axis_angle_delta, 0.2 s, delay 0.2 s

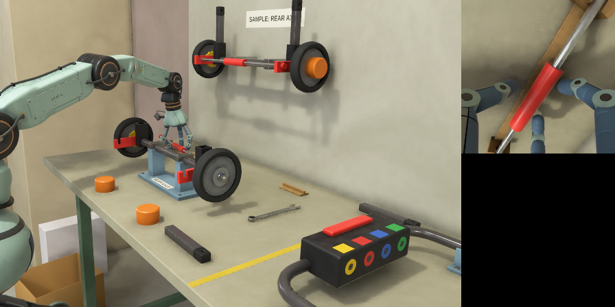R 645 277 27, 17 0 -99, 98 -13 17, 56, tips 0 -36 146, 31 18 147, -31 18 146. Base. Camera -140 -1135 422, 57 78 -25, 81 -58 2

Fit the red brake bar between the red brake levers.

position: 0.0 0.0 0.0; gripper: 4.4; thumb: 0.0 0.7 0.0; index: -0.6 -0.4 0.0; middle: 0.6 -0.3 0.0
base: 0.0 0.0 0.0
